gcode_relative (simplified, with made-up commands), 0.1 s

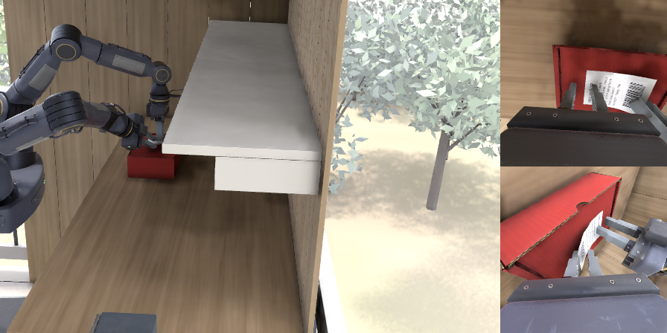R 532 69 100, 63 54 -56, 10 66 74, 15. L 556 168 86, 0 -1 -100, -15 -99 0, 28. Base. Camera 579 -1924 836, 13 92 -38, 99 -12 5

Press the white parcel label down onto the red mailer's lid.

T1 G91 G1 X0.0 Y-1.2 Z0.2
T2 G91 G1 X0.0 Y0.0 Z0.0 A0.0 B0.0 C0.0 S28.2
